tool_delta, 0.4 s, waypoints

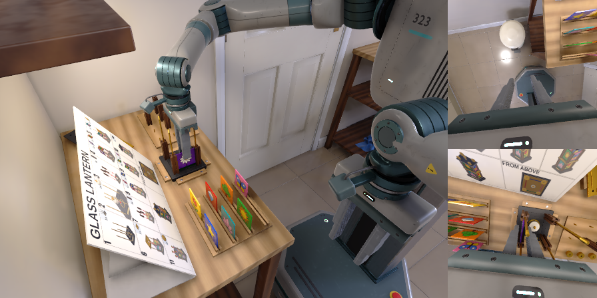R -123 543 605, 0 100 0, -50 0 86, 20. L 224 451 250, 0 100 0, -50 0 86, 46. Base. Camera 630, 0 66 75, 100 1 0

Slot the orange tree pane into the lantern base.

R500500489500501500502 L500500500 B500500500
